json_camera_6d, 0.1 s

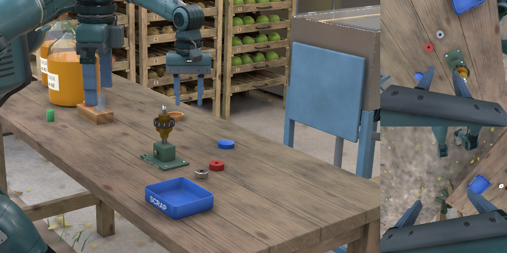R -162 -66 1125, -1 95 32, 9 -32 94, 110. L -3 -67 1609, 0 95 31, -100 -1 2, 44. Base. Camera 622, 1 -95 -32
{"right": {"position": [-0.162, -0.066, 1.125], "rotation": [-0.996, -0.034, 0.082, 0.089, -0.318, 0.944], "gripper": 0.110}, "left": {"position": [-0.003, -0.067, 1.609], "rotation": [-0.022, 0.312, -0.950, -1.000, -0.006, 0.021], "gripper": 0.044}, "base": [0.000, 0.000, 0.000]}

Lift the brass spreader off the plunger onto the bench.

{"right": {"position": [-0.161, -0.066, 1.125], "rotation": [-0.996, -0.034, 0.082, 0.089, -0.318, 0.944], "gripper": 0.110}, "left": {"position": [-0.047, -0.078, 1.622], "rotation": [-0.021, 0.308, -0.951, -1.000, -0.013, 0.018], "gripper": 0.043}, "base": [0.000, 0.000, 0.000]}
